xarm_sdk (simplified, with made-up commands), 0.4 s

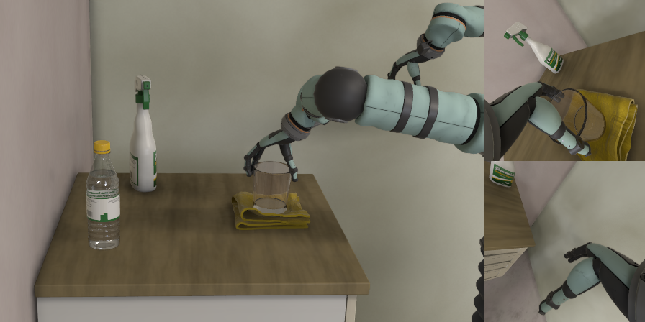R 504 12 246, 0 0 -100, 100 0 0, 81, tips 13 -10 103, 18 89 104, 3 90 105. L 535 376 97, 0 0 -100, -86 -50 0, 81, tips 13 13 102, 18 -89 104, 3 -88 105. Camera -690 1369 627, 76 -57 -30, -59 -81 3
right.set_servo_cartesian([503.6, 11.6, 245.6, -179.8, 0.1, 90.0])
right.set_gripper_position(850)
right.move_thumb(12.6, -10.3, 103.3)
right.move_index(17.8, 89.0, 104.3)
right.move_middle(3.4, 89.6, 105.3)
left.set_servo_cartesian([534.5, 375.9, 96.7, 179.9, -0.1, -59.9])
left.set_gripper_position(850)
left.move_thumb(12.8, 13.3, 101.6)
left.move_index(18.0, -88.7, 104.1)
left.move_middle(3.2, -87.9, 104.6)

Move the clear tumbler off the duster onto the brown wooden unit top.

right.set_servo_cartesian([503.5, 11.7, 245.7, -179.9, 0.0, 90.0])
left.set_servo_cartesian([534.5, 375.7, 96.6, 179.9, -0.1, -59.9])
left.set_gripper_position(677)
left.move_thumb(13.4, -6.9, 105.4)
left.move_index(17.1, -75.6, 107.0)
left.move_middle(3.2, -83.2, 105.3)
